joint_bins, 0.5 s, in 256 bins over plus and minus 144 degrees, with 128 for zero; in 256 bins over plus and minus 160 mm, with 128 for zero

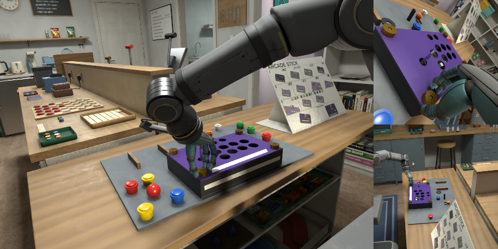R joints -41 30 5 87 -34 85 130, 420 225 80, 0 0 -100, 28 -96 0, 30, tips 12 18 104, 20 60 106, 5 60 105. Torso joints 446. Base. Camera 1 497 358, 82 -47 -31, -51 -86 -6

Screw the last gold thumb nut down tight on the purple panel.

132 113 131 149 116 99 101 93 128 128 128 128 128 128 128 128 128 128 128 128 128
